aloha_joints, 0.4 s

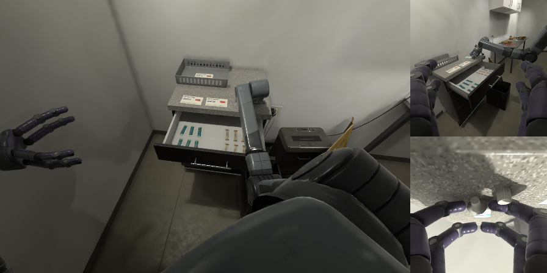R joints 14 15 31 90 -4 -65 -78, 622 -743 162, 51 -49 -70, 69 73 0, 35, tips 22 -29 156, 22 25 156, -22 12 156, -22 -12 156. L joints 27 11 6 95 102 -103 26, 630 83 385, -12 -99 -7, -98 12 -13, 151, tips 22 88 176, 22 -88 176, -22 -88 176, -22 88 176. Torso joints 669. Camera 113 -47 761, 53 -39 -75, -59 -80 0
[0.465, 0.190, 0.104, 1.664, 1.776, -1.791, 0.446, 1.00, 0.022, 0.088, 0.176, 0.022, -0.088, 0.176, -0.022, -0.088, 0.176, -0.022, 0.088, 0.176, 0.239, 0.259, 0.540, 1.565, -0.062, -1.129, -1.357, 0.23, 0.022, -0.029, 0.156, 0.022, 0.025, 0.156, -0.022, 0.012, 0.156, -0.022, -0.012, 0.156, 0.669]

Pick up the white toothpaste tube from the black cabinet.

[0.465, 0.190, 0.104, 1.664, 1.776, -1.791, 0.446, 1.00, 0.022, 0.088, 0.176, 0.022, -0.088, 0.176, -0.022, -0.088, 0.176, -0.022, 0.088, 0.176, 0.239, 0.259, 0.540, 1.565, -0.061, -1.129, -1.357, 0.22, 0.022, -0.029, 0.156, 0.022, 0.017, 0.152, -0.022, 0.003, 0.152, -0.022, -0.003, 0.152, 0.669]
